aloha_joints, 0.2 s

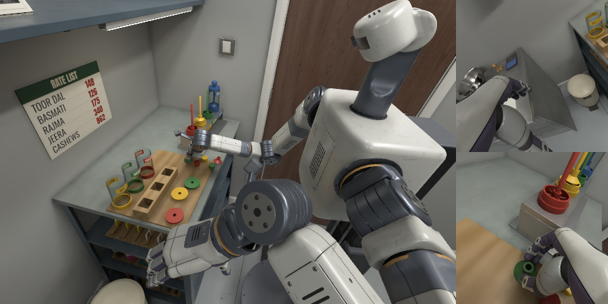R joints 18 18 -14 97 -19 -99 102, 567 -353 885, 34 0 -94, 1 -100 0, 23, tips 15 28 124, 24 64 126, 7 67 125, -10 41 65, -22 39 60. L joints 121 88 -97 140 -100 82 -127, 400 310 1185, 0 0 -100, -100 0 0, 96, tips 15 12 123, 21 -106 124, 4 -106 125, -13 -107 122, -28 -104 102. Torso joints 779. Base. Camera 350 499 1589, 2 -79 -61, -99 -9 7
[2.115, 1.532, -1.695, 2.435, -1.747, 1.428, -2.224, 1.00, 0.015, 0.012, 0.123, 0.021, -0.106, 0.124, 0.004, -0.106, 0.125, -0.013, -0.107, 0.122, -0.028, -0.104, 0.102, 0.306, 0.319, -0.240, 1.690, -0.327, -1.720, 1.781, 0.24, 0.015, 0.028, 0.124, 0.024, 0.064, 0.126, 0.007, 0.067, 0.125, -0.010, 0.041, 0.065, -0.022, 0.039, 0.060, 0.779, 0.000, 0.000, 0.000]

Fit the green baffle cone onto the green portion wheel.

[2.115, 1.532, -1.695, 2.435, -1.747, 1.428, -2.224, 1.00, 0.015, 0.012, 0.123, 0.021, -0.106, 0.124, 0.004, -0.106, 0.125, -0.013, -0.107, 0.122, -0.028, -0.104, 0.102, 0.305, 0.318, -0.239, 1.684, -0.328, -1.712, 1.784, 0.14, 0.015, 0.032, 0.124, 0.024, 0.058, 0.126, 0.007, 0.062, 0.125, -0.010, 0.041, 0.065, -0.021, 0.039, 0.059, 0.779, 0.000, 0.000, 0.000]
